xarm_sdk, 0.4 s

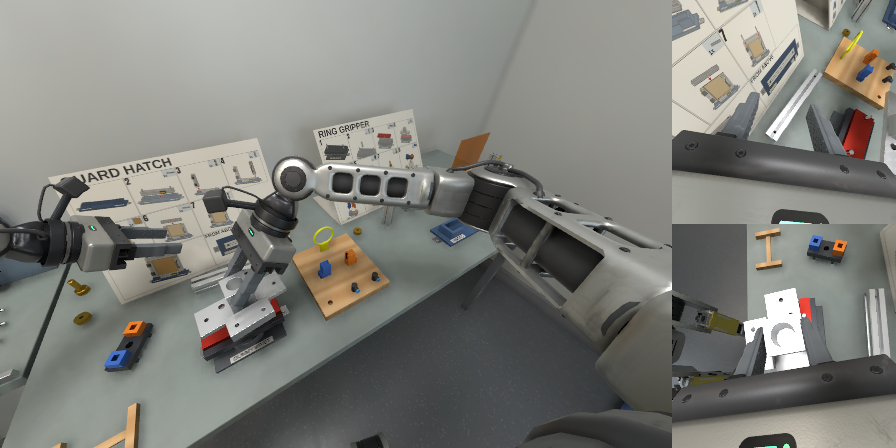R 367 87 166, -26 61 -75, 92 39 -1, 40. L 514 229 169, 48 -63 -61, -79 -61 0, 58. Base. Head -15 41. Camera 122 -21 490, 73 -19 -66, -25 -97 0
right.set_servo_cartesian([367.5, 87.2, 166.0, -179.4, -41.2, 112.4])
right.set_gripper_position(308)
left.set_servo_cartesian([514.3, 229.3, 168.5, 179.7, -52.6, -52.1])
left.set_gripper_position(451)
base.move(0.0, 0.0, 0.0)
head.move(-14.6, 41.1)

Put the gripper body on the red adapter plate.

right.set_servo_cartesian([377.3, 110.4, 129.9, -180.0, -40.1, 106.0])
right.set_gripper_position(227)
left.set_servo_cartesian([513.9, 229.1, 168.7, 179.7, -52.6, -52.1])
base.move(-0.2, 0.0, 0.0)
head.move(-14.4, 41.1)
